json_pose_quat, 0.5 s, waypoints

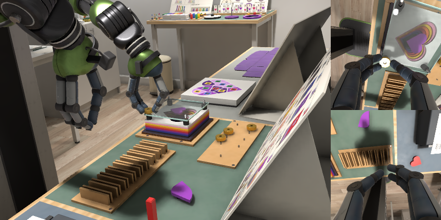R 407 -176 172, 0 0 -100, -1 -100 0, 7, tips 0 -13 145, 12 11 146, -12 11 146. L 345 120 78, -2 0 -100, 99 13 -2, 17, tips 0 17 145, 12 -17 146, -12 -16 146. Base. Camera 850 -637 414, -48 80 -36, 87 49 -8
{"right": {"position": [0.407, -0.176, 0.172], "rotation": [0.001, -1.000, 0.004, -0.002], "gripper": 0.007, "thumb": [0.000, -0.013, 0.145], "index": [0.012, 0.011, 0.146], "middle": [-0.012, 0.011, 0.146]}, "left": {"position": [0.345, 0.120, 0.078], "rotation": [0.006, -0.660, -0.751, 0.007], "gripper": 0.017, "thumb": [0.000, 0.017, 0.145], "index": [0.012, -0.017, 0.146], "middle": [-0.012, -0.016, 0.146]}, "base": [0.000, 0.000, 0.000]}

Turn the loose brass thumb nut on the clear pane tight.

{"right": {"position": [0.407, -0.176, 0.171], "rotation": [0.003, -1.000, 0.002, 0.000], "thumb": [0.000, -0.012, 0.145], "index": [0.012, 0.010, 0.146], "middle": [-0.012, 0.010, 0.146]}, "left": {"position": [0.346, 0.123, 0.080], "rotation": [0.003, -0.325, -0.945, 0.011], "gripper": 0.027, "thumb": [0.000, 0.022, 0.145], "index": [0.012, -0.022, 0.146], "middle": [-0.012, -0.022, 0.146]}}
